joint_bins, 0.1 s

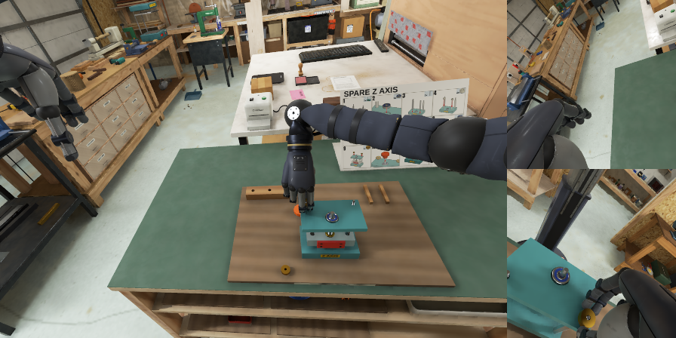R joints 56 21 -54 57 85 -106 -113, 526 -151 167, 0 0 -100, -82 58 0, 21, tips 15 28 125, 24 64 126, 6 64 126, -10 40 66, -21 39 60. L joints 85 45 -56 102 62 -97 46, 584 222 497, 0 0 -100, -100 0 0, 96, tips 15 12 123, 21 -106 124, 4 -106 125, -13 -107 122, -28 -104 102. Torso joints 906. Base. Camera 188 97 646, 72 -26 -64, -44 -89 -13

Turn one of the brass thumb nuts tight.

127 129 129 129 128 129 131 12 128 126 128 128 127 128 128 126 128 128 128 128 128 128 128 128 128 128 128 128 128 128 255 128 128 128 128 128 128 128 128 128 128 128 128 128 128 128 128 128 128 128
